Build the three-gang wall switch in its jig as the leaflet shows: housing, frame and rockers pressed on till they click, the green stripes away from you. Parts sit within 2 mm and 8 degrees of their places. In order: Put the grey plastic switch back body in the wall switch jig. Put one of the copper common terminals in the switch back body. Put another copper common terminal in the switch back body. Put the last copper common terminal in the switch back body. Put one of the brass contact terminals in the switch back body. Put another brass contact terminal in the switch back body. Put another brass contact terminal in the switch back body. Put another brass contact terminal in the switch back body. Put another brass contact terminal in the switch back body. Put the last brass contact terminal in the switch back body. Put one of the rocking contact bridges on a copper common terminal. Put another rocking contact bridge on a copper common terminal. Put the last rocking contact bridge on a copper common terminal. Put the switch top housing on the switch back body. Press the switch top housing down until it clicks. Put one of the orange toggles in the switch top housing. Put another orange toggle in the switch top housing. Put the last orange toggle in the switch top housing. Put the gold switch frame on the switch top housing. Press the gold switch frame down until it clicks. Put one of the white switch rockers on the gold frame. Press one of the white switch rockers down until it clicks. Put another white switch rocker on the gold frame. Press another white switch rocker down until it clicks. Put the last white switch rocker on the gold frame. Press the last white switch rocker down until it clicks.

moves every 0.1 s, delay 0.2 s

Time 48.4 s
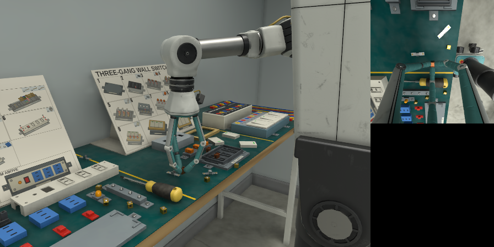C515 R502571426500600500541500409007t500490699i510507700m493504699e584488463

R542495554
R547498561t500508497m509495496
R549499564
R546499559i489492495
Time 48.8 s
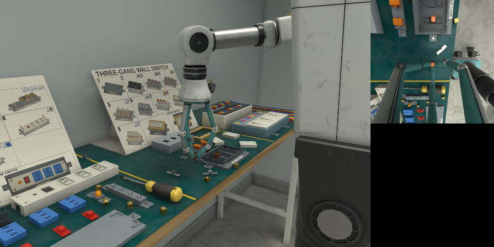C515 R514568441500600500540500408007t500490699i510506700m493504699e601481461

R541501553
R532506541
R523512529
R513516516
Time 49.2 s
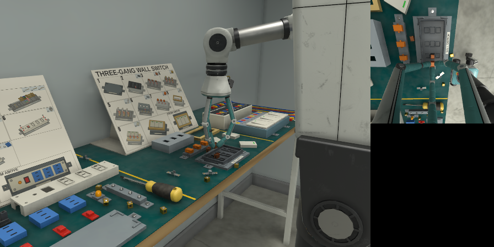C515 R529568461500600500540499408007t500490699i510506699m494504699e615473457

R506516507
R502511501
R500505499
hold
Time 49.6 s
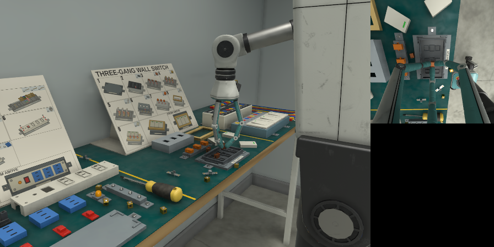C515 R533574467500600500540499408007t500490699i510506699m494504699e617473456

hold
hold
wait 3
Ri490491496m508496497
hold
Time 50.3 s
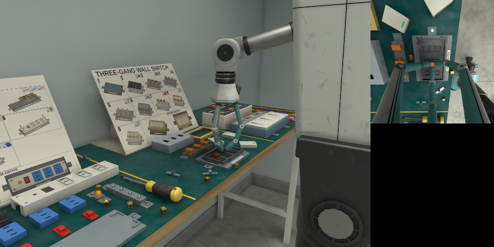C515 R533575467500600500540500408007t500490699i510506699m494504699e617473457

hold
hold
R500500498
R500501498
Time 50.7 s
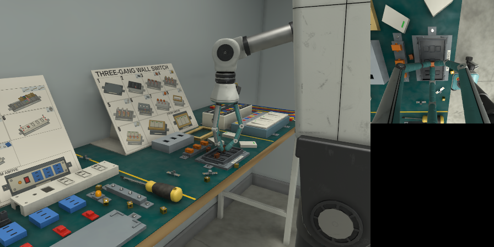C515 R533575467500600500540500408007t500490699i510506700m494504699e617473457

R500502498
R500503499
R500503499
R500503499
R500503498
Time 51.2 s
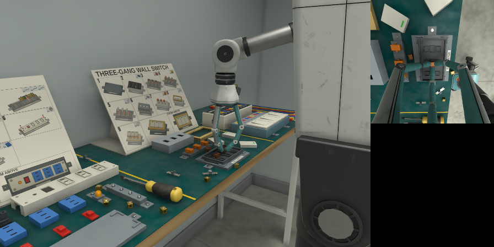C515 R533576467500600500540500408007t500490699i510506700m494504699e616474457

R500504498
R500504498
hold
R500499499
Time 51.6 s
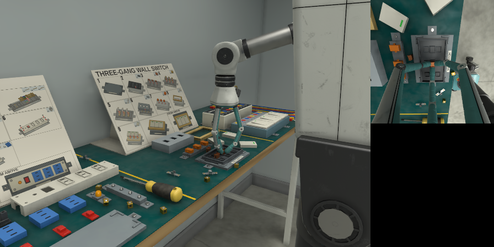C515 R533578467500600500540500408007t500490699i510506700m494504699e616474457

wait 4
Rt501508498i489492495m507496498
Rt501507498i490493496m506496498
R501499498t500503499i496497498m502498499
Rt500499500i501500500m500500499
Ri501500500m499501500
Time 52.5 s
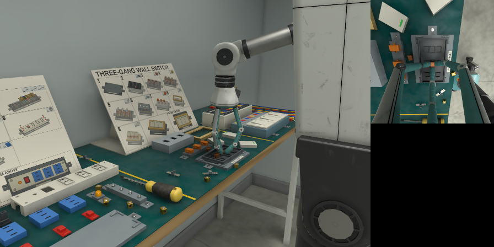C515 R533578467500600500540500408007t500490699i510506699m493504699e616475457

Rt500498500i502501500m499501500
R500499499t500498500i502501500m498501500
Rt500496500i504502500m496503500
Rt500496500i505502500m494504500
Rt500496500i502501500m495503500
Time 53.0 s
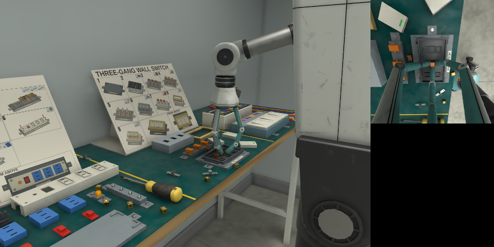C515 R533578467500600500540500408013t500487699i513508699m491505699e616474457

Rt500497500
Rm498501500
Rm498501501
Rm498501501
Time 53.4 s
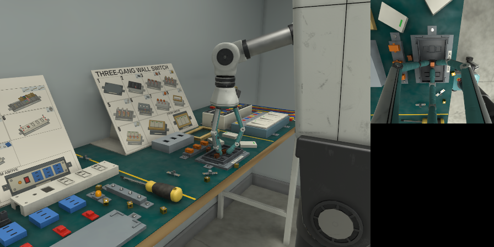C515 R533578467500600500540500408021t500482699i515509699m487508699e616474457

R500495498m497501501
R500490498t500501500
R500487498
R500487499m500499500
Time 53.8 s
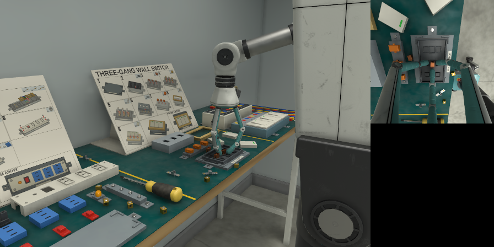C515 R533577467500600500540500408023t500482699i515509699m485509700e616474457

R500491499
R500494499m501500500
hold
Rm501500500
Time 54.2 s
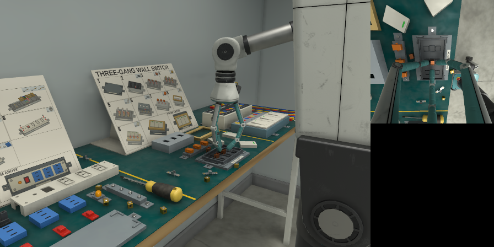C515 R533574467500600500540500408023t500483699i515509699m484508700e617473456

hold
hold
R500491500502496502500t500496500i503501500m497502500
R498484503504491505500
R492481513508483509500
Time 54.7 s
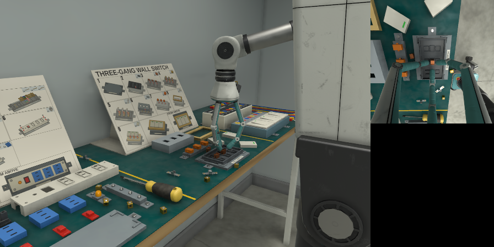C515 R533573467500600500541500409023t500482699i516509699m485509700e617473456

R485486524511476512500
R481494530515471513500
R481501530517470513500
R487506521516475511500
